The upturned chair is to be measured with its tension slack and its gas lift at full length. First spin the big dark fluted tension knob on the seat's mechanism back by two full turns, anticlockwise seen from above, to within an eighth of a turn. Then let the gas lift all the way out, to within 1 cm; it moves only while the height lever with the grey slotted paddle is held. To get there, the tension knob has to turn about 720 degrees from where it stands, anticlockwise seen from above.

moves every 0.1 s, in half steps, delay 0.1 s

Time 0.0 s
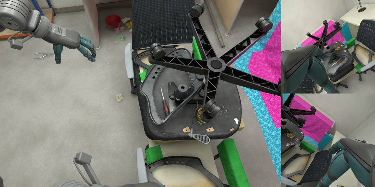C561 R499637254500600500599500510096t515488623i521606624m504606625r487607622e449616168 L443640360500600500400500490096t515512623i521394624m504394625r487393622e334623365

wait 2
L504496500
L508490498502502499500
L513484498503506496500
L516480497502508495500e520510515
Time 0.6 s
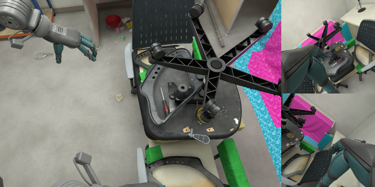C561 R499637254500600500600500510096t515488623i521606624m504606625r487607622e449616168 L444639360501600501400501492096t515512623i521394624m504394625r487393622e335622365

L521474498502508495500e529514519
L526468498504510494500e535512521
L529462499503512492500e539514521
L530460501501512488500e540520523
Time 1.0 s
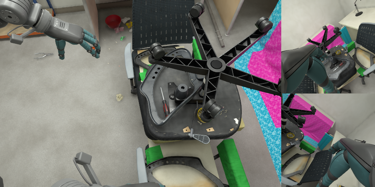C561 R499637254500600500600500510096t515488623i521606624m504606625r487607622e449616168 L448633359504600503400505498096t515512623i521394624m504394625r487393622e340624368

L528458507498510487500e545526525
L526456512498510487500e545530525
L523458520496510487500e548536526
L519460531492508484500e547542524
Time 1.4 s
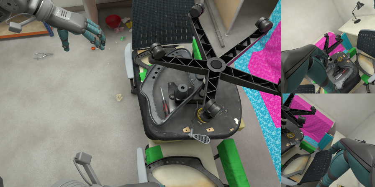C561 R499637254500600500600500510096t515488623i521606624m504606625r487607622e449616168 L455624362514599500401514506096t515512623i521394624m504394625r487393622e351631374

L513464545488506484500e544550523
L506474557483504484500e542560522
L497484572481502485500e538566519
L488496586479498484500e532570516
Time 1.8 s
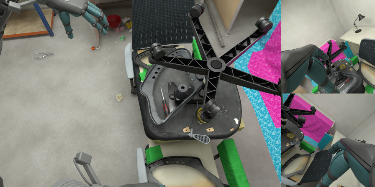C561 R499637254500600500599500510096t515488623i521606624m504606625r487607622e449616168 L457617372526596489404526507096t515512623i521394624m504394625r487393622e359642378

L478512602475494485500e525574510
Re499498498 L468528611473490486500e517576507
L457546621471488490500e510576502
L443568626470486493500e499580498
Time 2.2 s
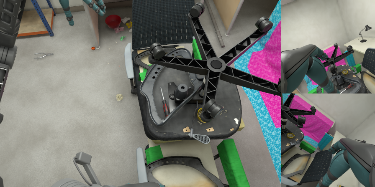C561 R499637254500600500599500510096t515488623i521606624m504606625r487607622e449616168 L451622394536590474407536495096t515512623i521394624m504394625r487393622e363658380

L430582625467484492500e491578495
L419598622468482493500e482576491
L407610614469480495500e476574487
L397616604470480497500e473570482
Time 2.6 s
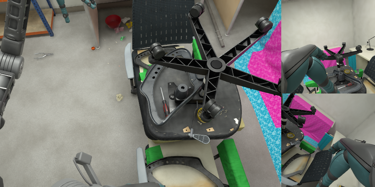C561 R499637254500600500600500510096t515488623i521606624m504606625r487607622e449616168 L435641418544580459411537475096t515512623i521394624m504394625r487393622e360674378

L390622589470480497500e466564481
L386620576472480498500e463556478
L383618561473478500500e462552476
L385610547475480499500e462546476
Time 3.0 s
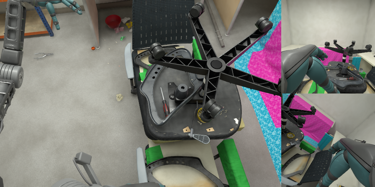C561 R499637254500600500599500510096t515488623i521606624m504606625r487607622e449616168 L412665434553569451417532455096t515512623i521394624m504394625r487393622e353686374

L391602533478482500500e462538476
L398592523480484501500e464532477
L408576516485486501500e468524480
L420564510487488500500e471520481
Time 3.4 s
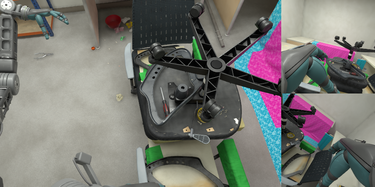C561 R499637254500600500599500510096t515488623i521606624m504606625r487607622e449616168 L391683440560561448423525441096t515512623i521394624m504394625r487393622e346693369

L436550505489490501500
L452538501491492500500
L469524500
L486512498
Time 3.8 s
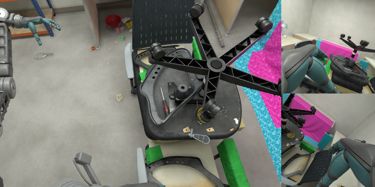C561 R499637254500600500600500510096t515488623i521606624m504606625r487607622e449616168 L380691440563558448427521435096t515512623i521394624m504394625r487393622e342696367

hold
L500500500
hold
hold
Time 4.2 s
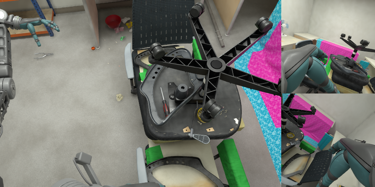C561 R499637254500600500600500510096t515488623i521606624m504606625r487607622e449616168 L380691440563558448427521435096t515512623i521394624m504394625r487393622e342696367

R500504500 L500502500
R500512500e500514500 L500512500e500512500
R500526500e500528500 L500526500e500528500
R500540500e500542500 L500542500e500542500
R500550500e502546499 L500550500e499548498
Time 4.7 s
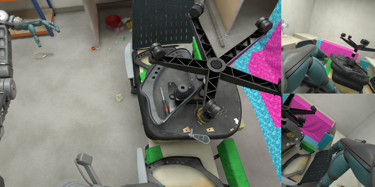C561 R499641254500600500599500510096t515488623i521606624m504606625r487607622e449621168 L380695440563558448427521435096t515512623i521394624m504394625r487393622e342701367

R500558500e503550496 L500558500e501552497
R500556500e503550496 L500554500e501550497
R500548500e502548499 L500548500e499548498
R500542500e500546500 L501544502e500546500
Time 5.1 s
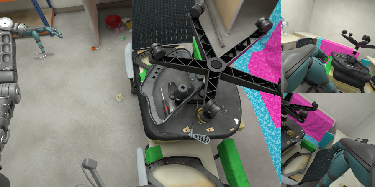C561 R499652254500600500600500510096t515488623i521606624m504606625r487607622e449631168 L380706440563558448427521435096t515512623i521394624m504394625r487393622e342710366

R500546500e500546500 L501546502e500548500
R500548500e500546500 L500548500e500548500
R500546500e500546500 L500546500e499548498
R500546500e500546500 L500546500e500548500
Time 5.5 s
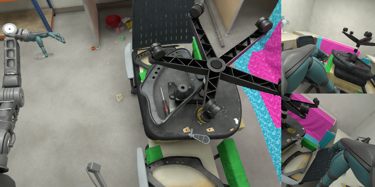C561 R499662254500600500600500510096t515488623i521606624m504606625r487607622e449641168 L380716440563558448427521435096t515512623i521394624m504394625r487393622e342720366

R500548500e500548500 L500546500e500548500
R500548500e500548500 L500546500e500550500
R500540500e499546503 L500540500e500546500
R500526500e497536504 L500528500e501538502
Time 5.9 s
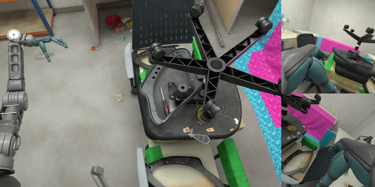C561 R499671254500600500600500510096t515488623i521606624m504606625r487607622e449650168 L380725440563558448427521435096t515512623i521394624m504394625r487393622e342730366

R500512500 L500512500
R500502500
hold
hold
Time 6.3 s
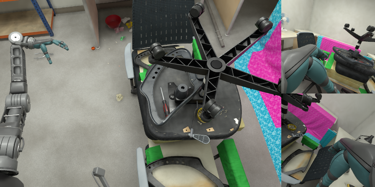C561 R499673254500600500599500510096t515488623i521606624m504606625r487607622e449653168 L380727440563558448427521435096t515512623i521394624m504394625r487393622e342732367

hold
hold
B501500497
B505500489
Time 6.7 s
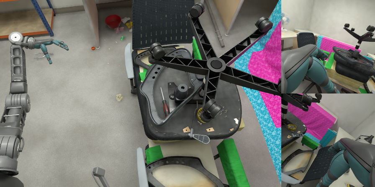C561 R499673254500600500600500510096t515488623i521606624m504606625r487607622e449653168 L380728440563558448427521435096t515512623i521394624m504394625r487393622e342732367

B512500475
B519501460
B525502447
B531503436
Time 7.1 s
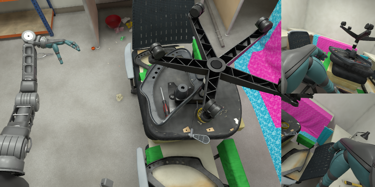C561 R507674241500600500600500500096t515488623i521606624m504606625r487607622e448653161 L407728438557558442421521443096t515512623i521394624m504394625r487393622e362732369

B535504428
B537506423
B537508421
B537510421
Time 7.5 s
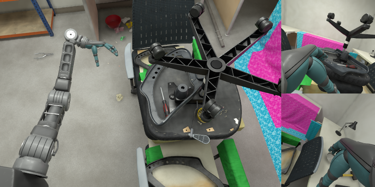C561 R520673214500600500598500479096t515488623i521606624m504606625r487607622e445653148 L463728428544558431410521461096t515512623i521394624m504394625r487393622e404732369

B534512424
B531513431
B526512440
B520511451
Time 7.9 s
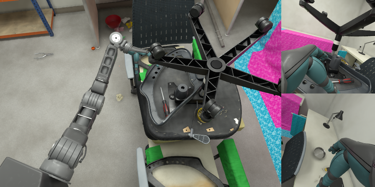C561 R526673189500600500592500460096t515488623i521606624m504606625r487607622e440653139 L513728410529558424404521480096t515512623i521394624m504394625r487393622e444732365

B514509464
B508505479
hold
hold
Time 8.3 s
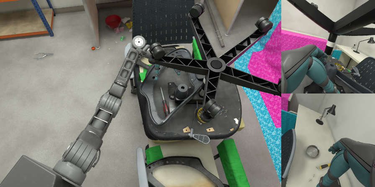C561 R526673181500600500589500454096t515488623i521606624m504606625r487607622e437653137 L530728402524558422403521486096t515512623i521394624m504394625r487393622e457732362

hold
hold
hold
hold
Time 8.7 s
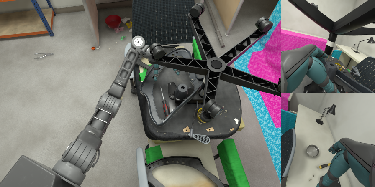C561 R526673181500600500589500454096t515488623i521606624m504606625r487607622e437653137 L529728402524558422403521486096t515512623i521394624m504394625r487393622e456732362

hold
L508502495500502500500t500497501i500503501m500504500r500504500
L520504491500504500500t500489501i500512501m500512500r500512500
L536506482500508500500t500488501m500512500r500512500
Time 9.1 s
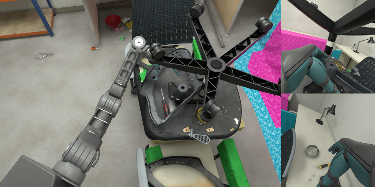C561 R526674181500600500589500454096t515488623i521606624m504606625r487607622e437653137 L530728401523558422403521487094t515508624i521399626m504399625r488398622e457732362

L552508475500512500500t500495501i500503500m500502500r500506500
L562510470500516500500t500481501i500511501m500505500r500503500
L566512467500516500500t500493501i500504501m500503500r500501500
L562516467500516500500t501480499i500512500m500508499
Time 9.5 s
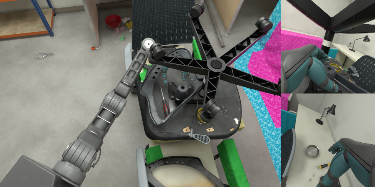C561 R526673181500600500589500454096t515488623i521606624m504606625r487607622e437653137 L542730396515558420402521497067t515491626i521412627m504407625r488406622e465727362

L551524472500512500500t500508499i500495499m500501500
L536532479500508500500t500510499m500498500
L520538486
L511542490
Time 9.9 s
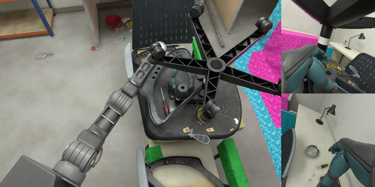C561 R526673181500600500589500454096t515488623i521606624m504606625r487607622e437653137 L549735391509558419402520504074t515496625i521408626m504408625r488406622e470724361

L506540494
L503530495
L504518498
L501510498
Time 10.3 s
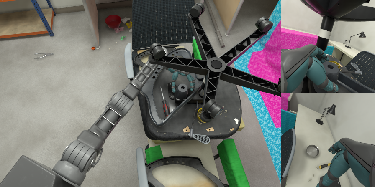C561 R526673181500600500589500454096t515488623i521606624m504606625r487607622e437653137 L550743390509558419402521503077t515499625i521407626m504407625r488406622e471726360

L500504500
hold
hold
Lt500496500i500505500m500506500r500506500
Lt500490500i500511500m500512500r500512500
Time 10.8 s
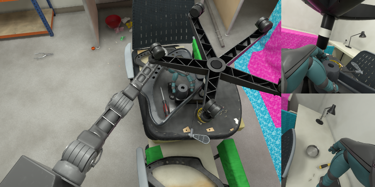C561 R526673181500600500589500454096t515488623i521606624m504606625r487607622e437653137 L550743390509558419402521503077t515499625i521407626m504407625r488406622e471726359

Lt500490500i500511500m500512500r500512500
Lt500502500i500511500m500512500r500512500
Li500512500m500512500r500512500
Lt500497500i500501500m500500499r500504500
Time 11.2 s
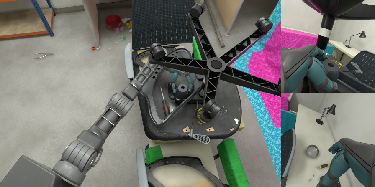C561 R526674181500600500589500454096t515488623i521606624m504606625r487607622e437653137 L550743390509558419402520503060t515496625i521421626m504421625r488421622e471726359

Lt501477499i500507499m500503499
Lt502459493i499515496m500506497
Lt503453489i499522494m500512497
L503500499500490500500t502456489i499524494m500514496r500508499
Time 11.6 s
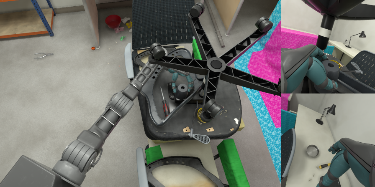C561 R526674181499600500589500454096t515488623i521606624m504606625r487607622e437653137 L550743390509558419402520503055t516492625i521422625m504421625r488423622e471726359

L502500501500476500500t502454487i500528493m501518496
L497502501500458500500i500527493
L495502501500446500500t500454487r501508498e425600458
L494502499500434500500i499524493
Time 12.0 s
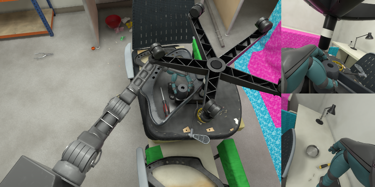C561 R526673181500600500589500454096t515488623i521606624m504606625r487607622e437653137 L550743390524558422403520485052t518491625i522425625m505423625r487425622e461742354

L492502498500424500500
L491502495498416499500
L491502492498410499500
L492502490500412500500
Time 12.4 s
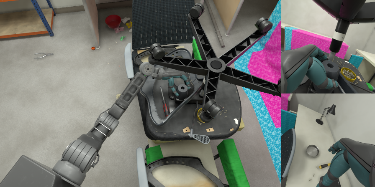C561 R526673181500600500589500454096t515488623i521606624m504606625r487607622e437653137 L550744390559559445423520439052t517491625i522425625m505423625r488425621e446760339

L494502490501418498500
L495502488501424498500
L497502489501426498500
L498502487500426500500e552534401
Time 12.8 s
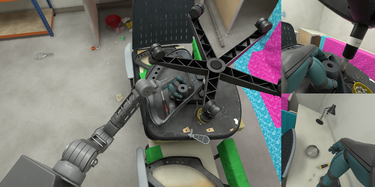C561 R526674181500600500589500454096t515488623i521606624m504606625r487607622e437653137 L550743390579559484466521408052t517490625i522424625m505422626r488425622e446770321

L499502486500424500500e562522404
L501502487500426500500e577510402
L502502485500426500500t500455487i499525493e592498396
L502502485499426502500e599484403
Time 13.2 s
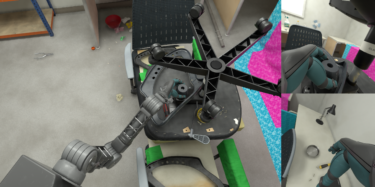C561 R526674181500600500589500454096t515488623i521606624m504606625r487607622e437653137 L549743390579558519509521403052t517490625i522424625m505422626r488424622e456772308

L505502484499424502500e599472419
L507502484501418503500e599460443
L509502485501412503500e602448470
L512502484501408503500e605436495
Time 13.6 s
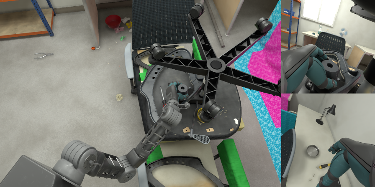C561 R526674181500600500589500454096t515488623i521606624m504606625r487607622e437653137 L549743390555558560561520424052t516490624i522424625m505421626r488424622e480765291

L512500484501406503500
L514498485501412503500
L513496487502424501500
L510498487501442503500
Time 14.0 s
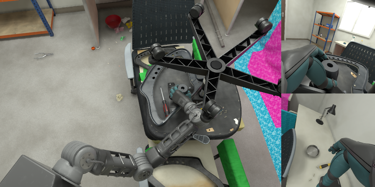C561 R526674181500600500589500454096t515488623i521606624m504606625r487607622e437653137 L549743390516558580592520466052t516489624i522423625m505421626r488424622e496753294

L509500489499456502500t500457488i498527493m500519494r501509498e557426522
L509500489499472502500e542444508
L507500488499486502500
hold
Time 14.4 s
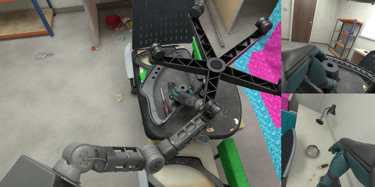C561 R526674181500600500589500454096t515488623i521606624m504606625r487607622e437653137 L549743390490557581598520498052t516489624i521423626m505421626r488423622e507739300

hold
L502500497500500500500
hold
hold
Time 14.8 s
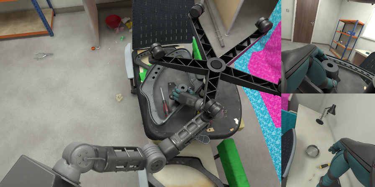C561 R526674181500600500589500454096t515488623i521606624m504606625r487607622e437653137 L549743390491557582598520497052t516489624i521423626m505422626r488424621e507740300

hold
hold
L501500498500500500500
hold
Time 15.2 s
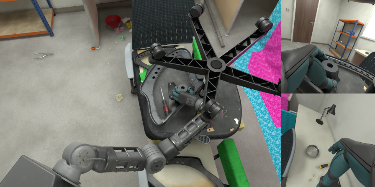C561 R526674181500600500589500454096t515488623i521606624m504606625r487607622e437653137 L549743390491557582598520497052t516490624i521424626m505422626r488424621e507740300

hold
Lt499456487r501508499
L500500500500500500500
hold
hold
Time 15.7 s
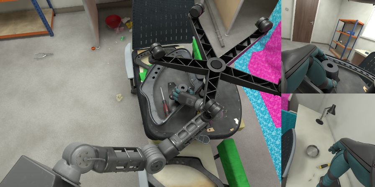C561 R526674181500600500589500454096t515488623i521606624m504606625r487607622e437653137 L549743390491557582598519497052t516490624i521424626m504422626r488424621e507740299

hold
L504502493498500503500t499465493i500519495m500513496r501506499
L506504490497502505500t499488499i500507499m500505499r500502500
L505504491498510503500t500501500i500499500m500499500r500499500
L501502494499522502500t499503500i499497500m500497500r500497500
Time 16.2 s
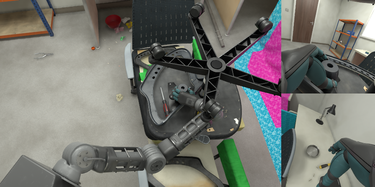C561 R526674181500600500589500454096t515488623i521606624m504606625r487607622e437653137 L549743390491558581598521496054t517491624i521423626m504421626r488424622e506741299

L498502496500538500500t499505500i499496500m500496500r500495500
L496502500498554499500t498511499i500486499m500486499r500484500
L492504502498572499500t499507500i500486499m500486499r500487500
L491504504500584500500t499503500i501490499m500493499
